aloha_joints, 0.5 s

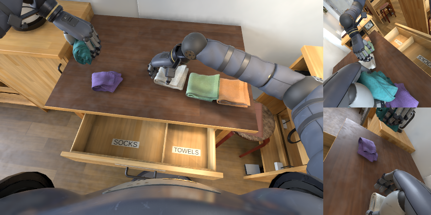R joints 60 28 -72 99 60 -59 8, 519 6 886, -1 1 -100, 53 85 0, 50, tips 15 14 125, 21 79 125, 4 79 125, -13 80 122, -28 82 109. L joints 74 49 -68 74 113 -89 -78, 553 263 983, 0 0 -100, 21 98 0, 22, tips 15 -26 125, 21 -63 125, 4 -63 125, -13 -58 122, -28 -59 109. Torso joints 704. Base. Head 0 62. Camera 115 0 1396, 47 0 -88, 0 -100 0
[1.293, 0.847, -1.184, 1.284, 1.974, -1.554, -1.358, 0.23, 0.015, -0.026, 0.125, 0.021, -0.063, 0.125, 0.004, -0.063, 0.125, -0.013, -0.058, 0.122, -0.028, -0.059, 0.109, 1.039, 0.495, -1.258, 1.725, 1.050, -1.030, 0.138, 0.52, 0.015, 0.014, 0.125, 0.021, 0.079, 0.125, 0.004, 0.079, 0.125, -0.013, 0.080, 0.122, -0.028, 0.082, 0.109, 0.704, 0.000, 0.000, 0.000, 0.000, 1.082]

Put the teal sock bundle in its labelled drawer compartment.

[1.193, 0.940, -1.177, 1.572, 1.949, -1.397, -1.194, 0.20, 0.015, -0.028, 0.124, 0.021, -0.063, 0.125, 0.004, -0.063, 0.125, -0.013, -0.057, 0.121, -0.028, -0.060, 0.109, 1.038, 0.496, -1.258, 1.725, 1.048, -1.029, 0.139, 0.53, 0.015, 0.013, 0.125, 0.021, 0.080, 0.125, 0.004, 0.079, 0.125, -0.013, 0.080, 0.122, -0.028, 0.082, 0.109, 0.704, 0.000, 0.000, 0.000, 0.000, 1.082]
